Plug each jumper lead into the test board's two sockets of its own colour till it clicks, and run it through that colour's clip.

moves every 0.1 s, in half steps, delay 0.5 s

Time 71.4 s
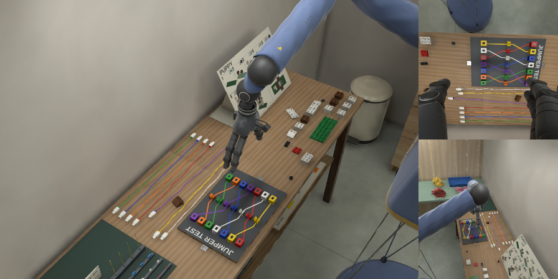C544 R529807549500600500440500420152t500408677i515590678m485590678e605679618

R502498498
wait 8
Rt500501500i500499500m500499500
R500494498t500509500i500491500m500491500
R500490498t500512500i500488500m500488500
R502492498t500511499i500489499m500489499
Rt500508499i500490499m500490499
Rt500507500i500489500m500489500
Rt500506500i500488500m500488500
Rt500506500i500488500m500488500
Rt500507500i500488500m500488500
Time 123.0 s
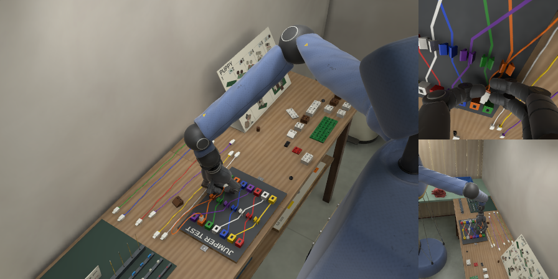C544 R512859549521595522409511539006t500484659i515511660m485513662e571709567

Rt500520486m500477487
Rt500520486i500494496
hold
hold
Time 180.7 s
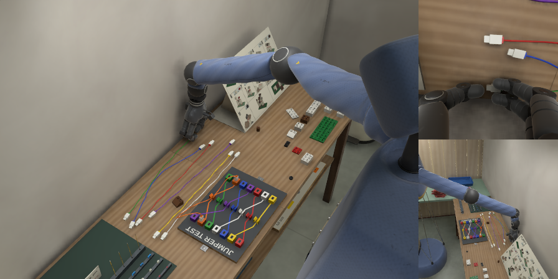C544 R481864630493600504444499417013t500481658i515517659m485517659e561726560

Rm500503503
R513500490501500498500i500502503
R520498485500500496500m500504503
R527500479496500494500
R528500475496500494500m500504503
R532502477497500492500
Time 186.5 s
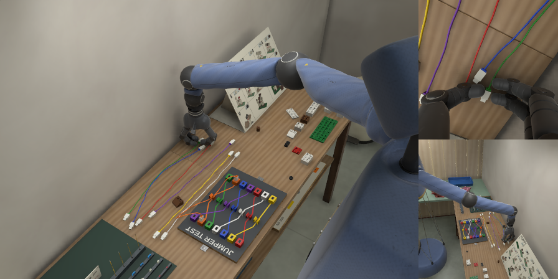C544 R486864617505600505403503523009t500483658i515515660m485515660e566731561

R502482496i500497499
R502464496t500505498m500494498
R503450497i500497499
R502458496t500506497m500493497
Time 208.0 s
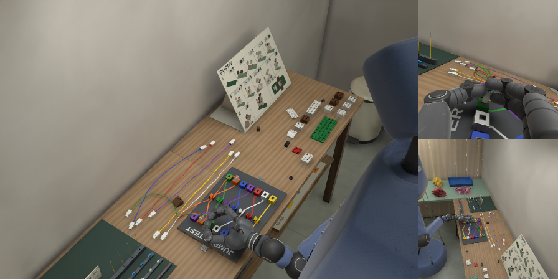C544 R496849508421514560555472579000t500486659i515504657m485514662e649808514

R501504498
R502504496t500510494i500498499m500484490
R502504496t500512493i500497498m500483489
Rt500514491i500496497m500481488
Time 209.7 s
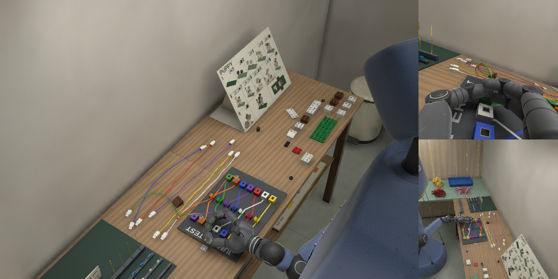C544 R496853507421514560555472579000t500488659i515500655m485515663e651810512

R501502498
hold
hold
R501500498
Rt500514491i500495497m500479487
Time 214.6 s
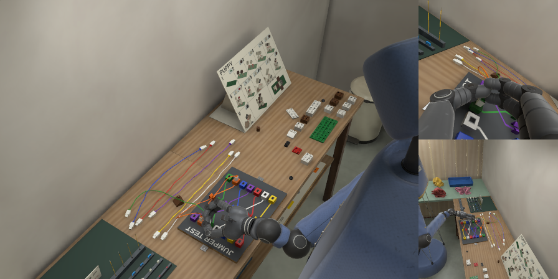C544 R494846509424539553534454582000t500493659i515501659m485505661e650801524

R503516497
hold
Rt500516488i500487492m500484490
Rt500514490i500489493m500486492
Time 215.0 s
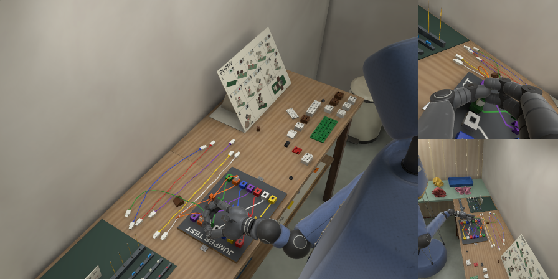C544 R494847509424539553534454582000t500494658i515501659m485504660e650801524

Rt500512491i500491494m500488493
Rt500510493i500493495m500489494
R503510499t500508495i500494497m500491496
R503514499t500505497i500496498m500493497
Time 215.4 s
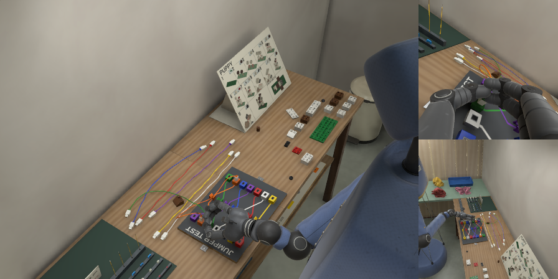C544 R494848508424539553534454582000t500494658i515501659m485504660e650801523

R503518499t500503498i500497499m500495498
Rt500502498i500498499m500496498
Rt500502499
hold
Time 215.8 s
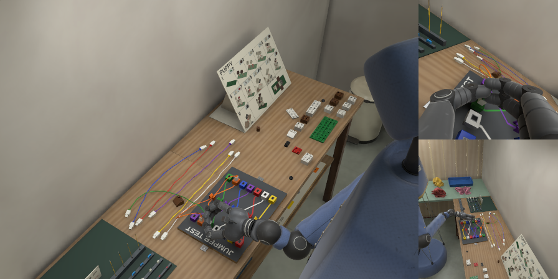C544 R494848509424539553534454582000t500494658i515502659m485504660e650801523

Rt500503498i500496498m500495498
R505514498m500494498
R503502499
R501490498t500503498
R504484495t500500499i500500499m500499499
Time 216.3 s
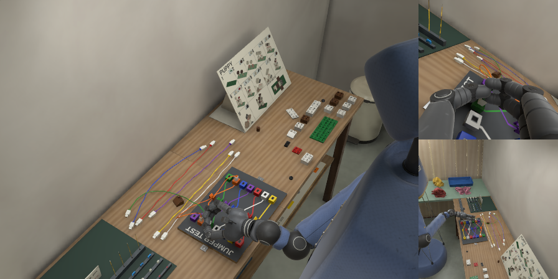C544 R493848508424539553534454582000t500494658i515503660m485505660e650801523

R512486492t500499500i500503500m500502500e508492506
R516492489t500488501i500514501m500513500
R513498490t500484501i500514500m500518500
R508500492t500482501i500513500m500520500
Rt500492500i500507500m500509500
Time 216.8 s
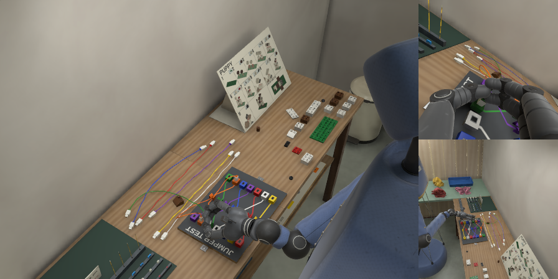C544 R494847508425539552533454582000t500493658i515503660m485504660e650802523

Rt500499500m500502501
hold
Rt500502500m500498500
R502494495
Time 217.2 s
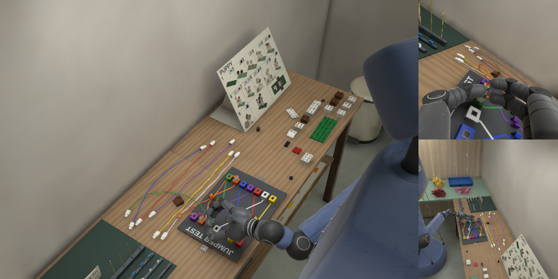C544 R496846507424539553534454582016t500479659i515516660m485519660e652801523

R515484487
R526470481501498498500
R518448488511494490500
R500432504525486478500e494480528
R476454524544474460500e474466550
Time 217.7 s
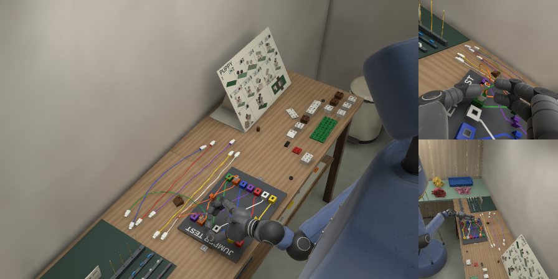C544 R496846507424539553534454582019t500478659i515519660m485521660e652801523

R459488539558462447500e464454563
R454504545563456441500e460446570
R456506546564452439500e463438573
R456504546564450439500e465428574
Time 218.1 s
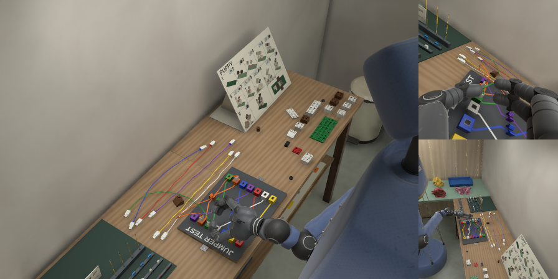C544 R500838505425540552528448581019t500478659i515520660m485520660e653799525

R456504546563448441500e467420575
R455502543561446442500e468416571
R456504544558444443500e472420564
R458504540554444443500e473426556
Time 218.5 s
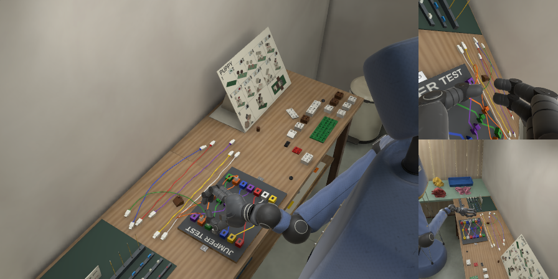C544 R492836514427547550481417552019t500478659i515520660m485520660e644790538

R456504535550444446500e470440544
R458502525544446450500e465456530
R459502514536450453500e459472519
R459502508531452455500e447480511
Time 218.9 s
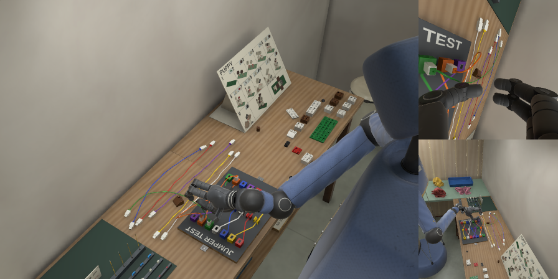C544 R482838524431555547435424494019t500478659i515520660m485520660e635774552

R457502503528452456500e433484508
R457502498527450455500e419484506
R452502494526446452500e402476505
R443502495527436449500e380460504
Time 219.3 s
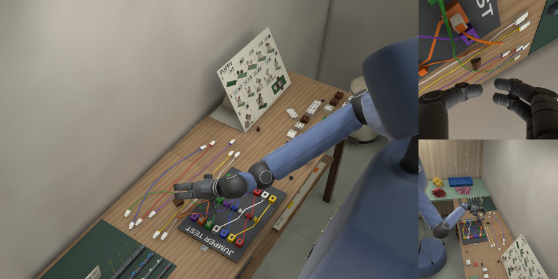C544 R473839531436563543426464443019t500478659i515520660m485520660e626764559

R437502494527426444500e363446503
R433502492527420444500e360438499
R433500494523418447500e362432491
R433500494520416450500
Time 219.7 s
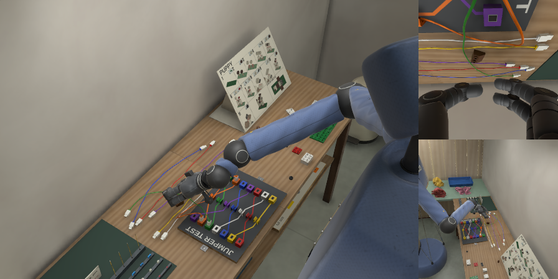C544 R463840532443574536447501415019t500478659i515520660m485520660e609759561

R435500493516412454500
R435502493510410457500
R434502495508410462500
R436502496504410467500
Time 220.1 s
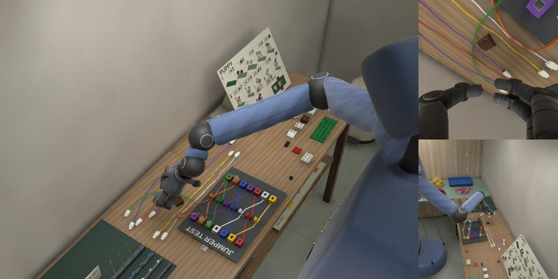C544 R450842531457586525506531405019t500478659i515520660m485520660e581747561

R441504496500414471500
R448516494497424477500
R459534495497438483500
R476550496500462491500
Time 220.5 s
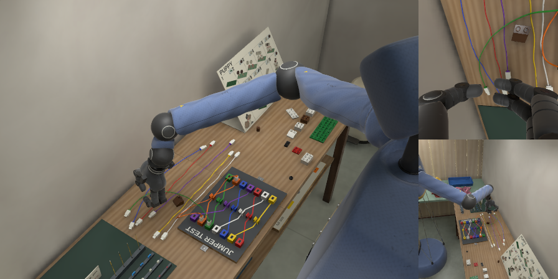C544 R436843530474596512572527436019t500478659i515520660m485520660e555734554

R492550499501486498500
R501532498
R504510500
hold
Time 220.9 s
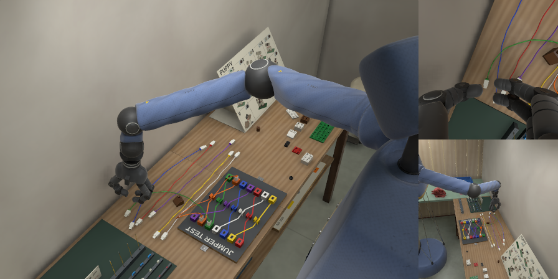C544 R425847529490600500599510490019t500478659i515520660m485520660e533728541

hold
R500518496496502494500
R499536497493504490500
R500534496495502491500
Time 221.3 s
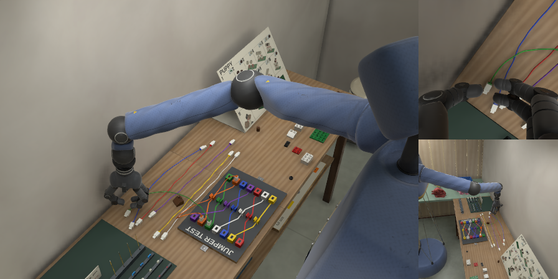C544 R422856529493600499600507501019t500478659i515520660m485520660e530731537

R503524499
R503520497
R503518499
R501508498
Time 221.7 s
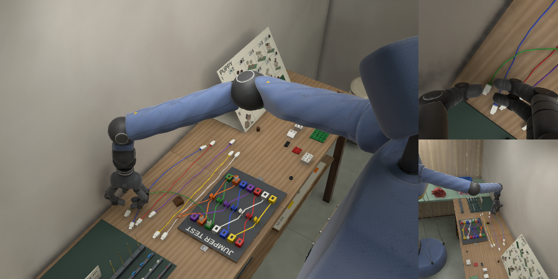C544 R423859529495600497600505500019t500478659i515520660m485520660e527733533

hold
hold
R499506497i500501502
Rt500503501i500498502m500496501
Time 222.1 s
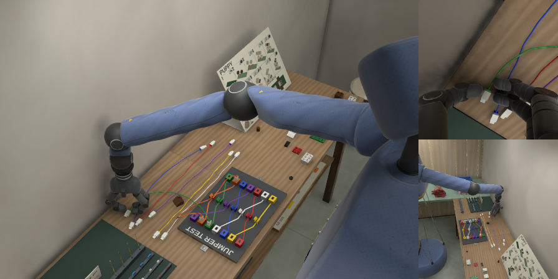C544 R423865529498600495600502499019t500478659i515519659m485520660e525736529

Rt500504501i500497502
Rt500504500m500495500
R502508496t500504500i500496501m500495500
Rt500503500i500496501
